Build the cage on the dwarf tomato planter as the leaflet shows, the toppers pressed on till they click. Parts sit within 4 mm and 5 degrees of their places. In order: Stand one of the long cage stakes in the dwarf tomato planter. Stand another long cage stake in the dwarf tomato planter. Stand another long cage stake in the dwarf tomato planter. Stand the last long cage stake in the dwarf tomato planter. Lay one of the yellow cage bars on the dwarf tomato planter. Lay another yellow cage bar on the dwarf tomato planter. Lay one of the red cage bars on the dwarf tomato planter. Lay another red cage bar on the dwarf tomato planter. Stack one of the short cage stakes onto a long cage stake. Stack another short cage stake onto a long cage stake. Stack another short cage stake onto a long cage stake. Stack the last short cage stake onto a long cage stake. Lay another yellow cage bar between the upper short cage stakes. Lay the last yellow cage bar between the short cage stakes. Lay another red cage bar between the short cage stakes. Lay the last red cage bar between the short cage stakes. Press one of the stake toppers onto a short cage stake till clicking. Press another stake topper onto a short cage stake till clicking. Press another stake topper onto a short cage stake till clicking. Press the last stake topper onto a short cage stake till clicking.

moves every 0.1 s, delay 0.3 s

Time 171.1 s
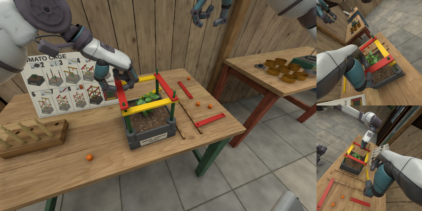C544 R549528386499600500402499479024t524528633i525589635m509555592e638539334 L470569343493599507407496464008t525463634i526425636m509444579e371543258 E468543

Lt500502500i500498500m500500501
Lt500504500i499494500m500501506
Lt500507501i499491500m500500507
Lt500509501i499489499m500500507
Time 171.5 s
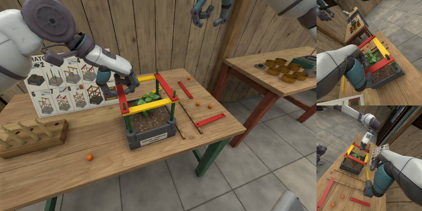C544 R549528386499600500402499479024t524528633i525589635m509555592e638539334 L470572343493599508407496464009t524464634i526424636m509444579e371545257 E468543

Lt500506500i499493499m500500507
Lt500501499m500501506
L500499500m500501505
L500494500m500500503e499494499
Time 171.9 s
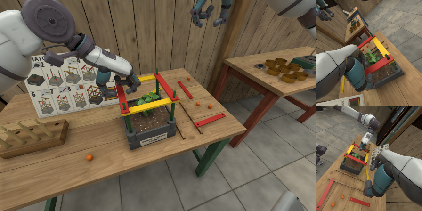C544 R549528386499600500402499479024t524528633i525589635m509555592e638539334 L470572343493599507407496464018t524469634i526417636m509445585e371545257 E468543

L500490500e500491501
L500488500
L500490501
L500493501
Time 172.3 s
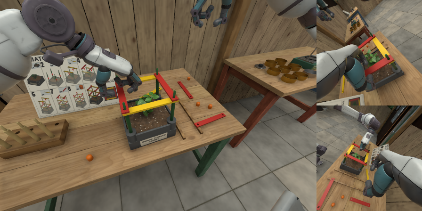C544 R549528386499600500402499479024t524528633i525589635m509555592e638539334 L470571343493599508407496464023t524472634i525412635m509446592e371544257 E468543

hold
hold
hold
Lt500501501i500498502m500500501
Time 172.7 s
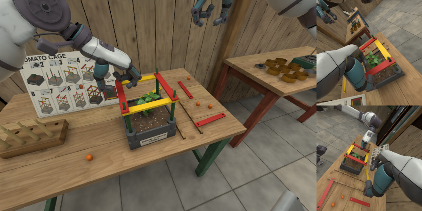C544 R549527386499600500402499479024t524528633i525589635m509555592e638539334 L470567343493599508407496464023t524472634i525412635m509446593e371541258 E468543

Lt500507509i500490512m499499514
Lt500521518i503475519m498487538
Lt501533517i503466515m499452556
Lt498533508i506472505m501429544
Lt497521501i507486499m502448521
Lm502471502
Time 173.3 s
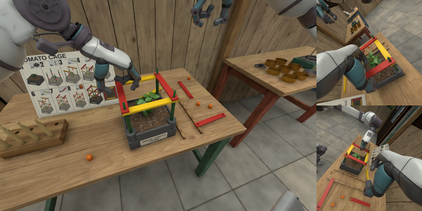C544 R549527386499600500402499479024t524528633i525589635m509555592e638539334 L470567343493599507407496464050t524486648i526392652m507440621e371542258 E468543

Lm501487499
Li501496499m500491500
L500499500t500495501i501499499m500503500
L499490500t500492501i500503500m500510500
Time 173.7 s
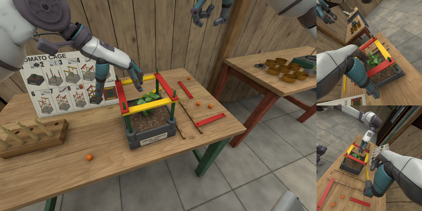C544 R549527386499600500402499479024t524528633i525589635m509555592e638539334 L470567343493599507407496464118t522513652i533374655m509377654e371542258 E468543

L497479500500499500500t500489501i500508500m500512500
L484476497500494499500t500489500i500509500m500511500
L466482493499489499500t500489500i500510500m500511500e484489475
L453492490499486499500t499490500i500510500m500511500e478494464
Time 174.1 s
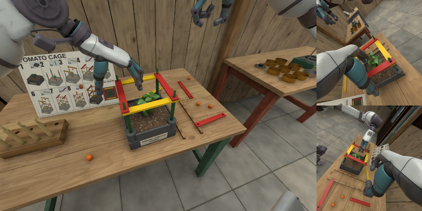C544 R549527386499600500402499479024t524528633i525589635m509555592e638539334 L469564342493599508407496464110t522507653i533375655m509378654e371541258 E468543

L448501489499484498500t499490500i500510500m500511500e477500459
L448507489498484498500t500489500i500511500m500511500e477504456
L449509490498484499500t500489500i500511500m500511500
L449512490499484499500t500490500i500511500m500511500
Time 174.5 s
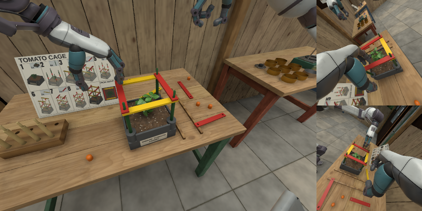C544 R549528386499600500402499479024t524528633i525589635m509555592e638539334 L454558340494600505414497449083t521494653i533389655m509392654e365537249 E468543

L449514490499484499500t500491500i500511500m500511500
L450516489499484499500t500491500i500511500m500505500e487504459
L450517490499484499500t500491500i500506500m500504500
L451518490499485499500t500498500i500505500m500504500
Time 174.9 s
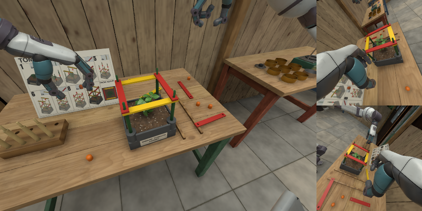C544 R549528386499600500402499479024t524528633i525589635m509555592e638539334 L432562335495600502429498430056t521481653i533402655m509406654e356540230 E468543

L451520490499485499500t500497500i500504500
L452521490499485500500t500499500i500501500m501500500e494504466
L454521490499485500500t501493498i500503499m500502499
L463518492499488499500t500499500i500501500m500500501
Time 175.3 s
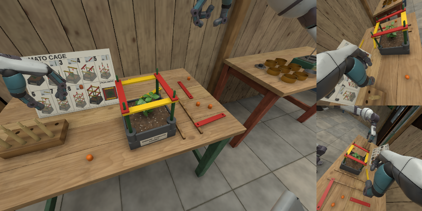C544 R549528386499600500402499479024t524528633i525589635m509555592e638539334 L411570330498600499447498415040t521473653i533411655m509413654e351543213 E468543

L475517494499492500500t500496500i500502500m500502500
L487511498t500492499i500504500m500504499
L496504500t500501500i500499500m500499500
L500500500500500500500i500498500m500498500
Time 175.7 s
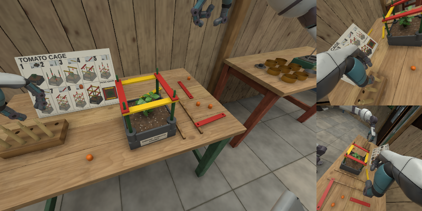C544 R549527386499600500402499479024t524528633i525589635m509555592e638539334 L393578327500600497465497406035t522469653i533414654m509414654e349545200 E468543

hold
hold
hold
L500510500
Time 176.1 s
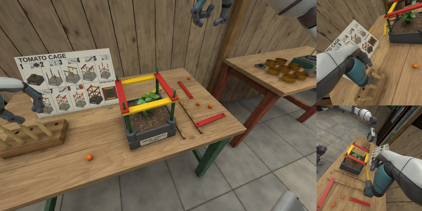C544 R549527386499600500402499479024t524528633i525589635m509555592e638539334 L391580326499600497467497406035t521469653i533414654m509414654e349546198 E468543

L500521500
L500530500
L500532500t500499500i500501500m500501500e501510497
L500528500t500496500i500504500m500504500e500507495
L500519500
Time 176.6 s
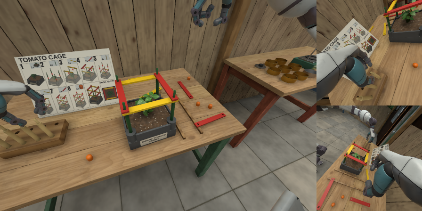C544 R549527386499600500402499479024t524528633i525589635m509555592e638539334 L391584326499600497467497406036t521470653i533414654m509414654e349548198 E468543

L501510500t500496500i500504500m500504500
Lt500497500i500504500m500504500
L500500500t500497500i500504500m500504500
Lt500497500i500504500m500504500
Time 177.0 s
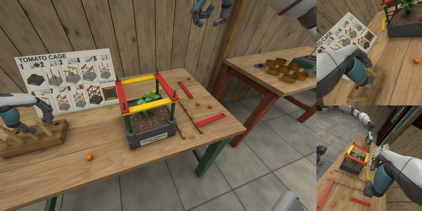C544 R549528386499600500402499479024t524528633i525589635m509555592e638539334 L391595326499600497467497406032t521468653i533416654m509416654e349552196 E468543

Lt500497500i500504500m500504500
Lt500497500i500504500m500504500
Lt500497500i500504500m500504500
L500499500t500497500i500504500m500504500
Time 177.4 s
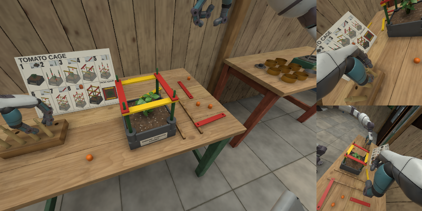C544 R549527386499600500402499479024t524528633i525589635m509555592e638539334 L391597326499600497467497406022t522464653i533421654m509421654e349552196 E468543

L500494500t500497500i500504500m500504500
L500488500t499497500i500505500m500504500
L501480500t499496500i500505500m500504500
L501475500i500505500m500504500
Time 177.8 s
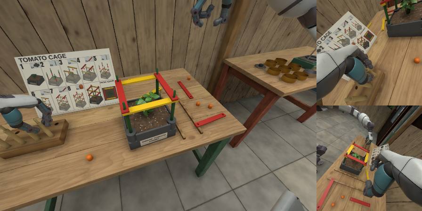C544 R549527386499600500402499479024t524528633i525589635m509555592e638539334 L391597326499600497467497406015t522461653i533426654m509426654e349552196 E468543

L500476500t500501500m500499500
L499482500t501497499i500501499m500501499
L499491500t501492498i499502499m500503499
Lm500503499
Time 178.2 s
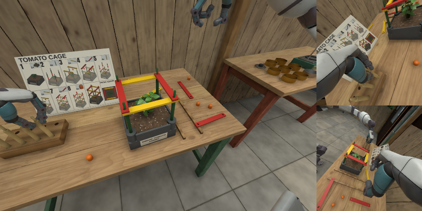C544 R549527386499600500402499479024t524528633i525589635m509555592e638539334 L391589326499600497467497406007t521458653i534431655m509430655e349550197 E468543

Li499503499
Lm499504498
Li499504498
hold
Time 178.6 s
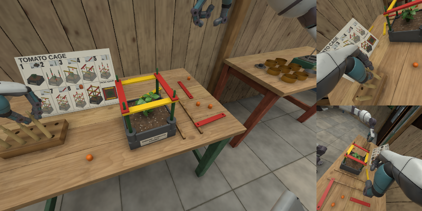C544 R549527386499600500402499479024t524528633i525589635m509555592e638539334 L391584326499600497467497406005t521457653i534431655m509430655e349548198 E468543

hold
L503488500e500493502
L507476501e500488505
L520468502t501493498e500486510
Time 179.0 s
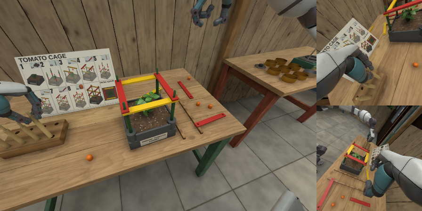C544 R549527386499600500402499479024t524528633i525589635m509555592e638539334 L391584326499600497467497406005t521457653i533431654m509431654e349548198 E468543

L533468503500500500500e501487516
L541468504e502486521
L544470504t501492498i500504499e503487524
L545472504500500499500t501491498i499505499e504486525
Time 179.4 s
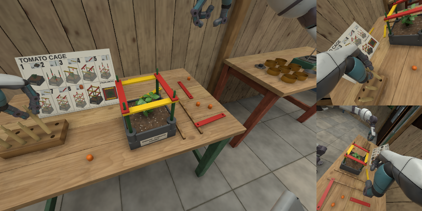C544 R549528386499600500402499479024t524528633i525589635m509555592e638539334 L395576327499600497467497406005t521457653i533431654m508431654e349545200 E468543

L544471504501500499500e505484525
L545472504m500504498e507484529
L546474504e508483530
L547474504e510481532
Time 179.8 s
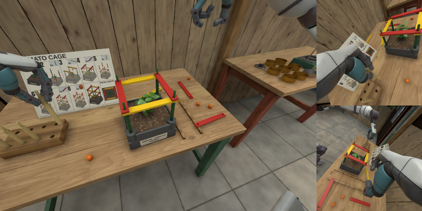C544 R549528386499600500402499479024t524528633i525589635m509555592e638539334 L413563328499600498467498406004t521456653i534431655m508431654e351539210 E468543

L547475504e511481532
L548477504501501499500e513481532
L548478504
L548478504
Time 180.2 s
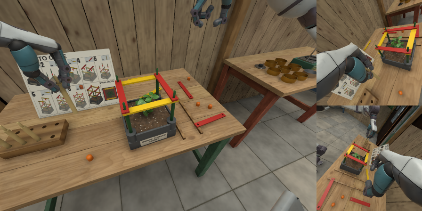C544 R549528386499600500402499479024t524528633i525589635m509555592e638539334 L433551330500600498467498406004t521456653i533431655m509431654e354531223 E468543

L548478505
L549480505501500499500e522476533
L549482504
L550483503
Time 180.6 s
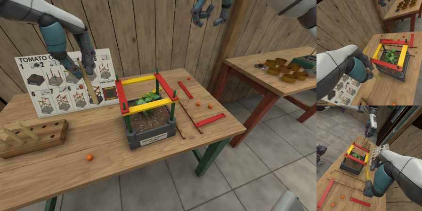C544 R549527386499600500402499479024t524528633i525589635m509555592e638539334 L454541331500600499466499406004t521456653i533431655m509431654e361522238 E468543

L551486504
L551488505e530479532
L551489505501500500500e531479530
L552490504e534480530
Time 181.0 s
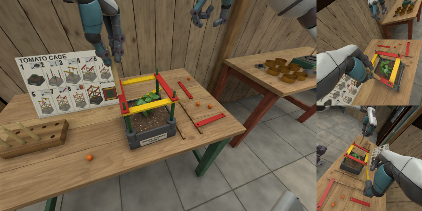C544 R549528386499600500402499479024t524528633i525589635m509555592e638539334 L475534333501600499466500406004t521456653i533431655m509431654e371513252 E468543

L552489503501501499500t500492498m500504499e535481528
L551490504
L547493504501500499500
L531505502
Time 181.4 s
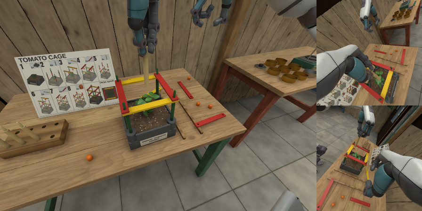C544 R549527386499600500402499479024t524528633i525589635m509555592e638539334 L497528335501600500466500406004t521456653i533431655m509431654e385503266 E468543

L512515501
L500513500
hold
hold
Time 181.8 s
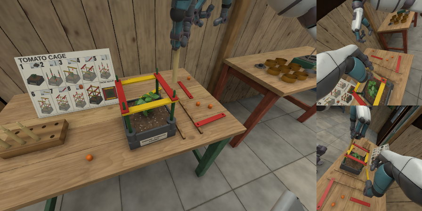C544 R549528386499600500402499479024t524528633i525589635m509555592e637539334 L516526336501600500466501406004t521456653i533432655m509431655e399498276 E468543

hold
L501500500
hold
hold
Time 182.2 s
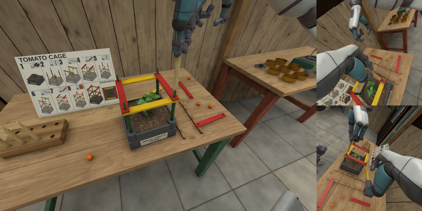C544 R549527386499600500402499479024t524528633i525589635m509555592e638539334 L517530336502600501466501406004t521456653i533432655m509431655e399500277 E468543

hold
hold
L500506499500500501500
L500511499501500502500
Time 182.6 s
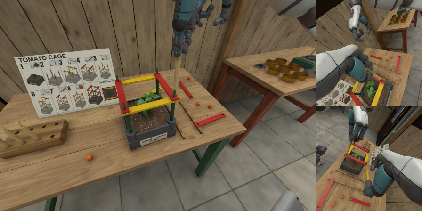C544 R549527386499600500402499479024t524528633i525589635m509555592e638539334 L517530336502600501466501406004t521456653i533432655m509431655e399500277 E468543

L500512499e500500500
L500509500
L500508500
L500507500
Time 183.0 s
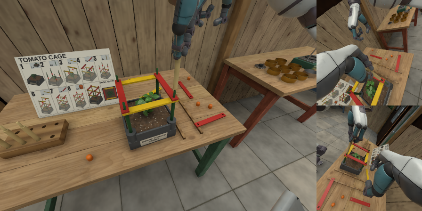C544 R549527386499600500402499479024t524528633i525589635m509555592e638539334 L517531336501600501466501406004t521456653i533432655m509431655e399500277 E468543

L500504500
hold
L500500500
hold
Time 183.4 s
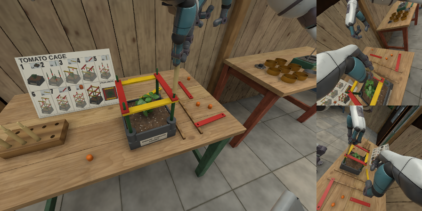C544 R549528386499600500402499479024t524528633i525589635m509555592e638539334 L516536336500600501466501406004t521456653i533432655m509431655e398502277 E468543

hold
L500506500
L500511500t500494498i499504499m500503499
L500512500t500498499i500501499m500501499
L500509500t500501500i500499500m500499500
L500505500
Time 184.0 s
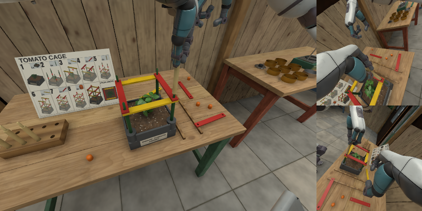C544 R549528386499600500402499479024t524528633i525589635m509555592e638539334 L516537336500600502466501406004t521456653i533432655m509431655e398502277 E468543

Lt500501500i500499500m500499500
Lt500501500i500499500m500499500
Lt500503500i500497500m500496500
Lt500506500i500491500m500491500
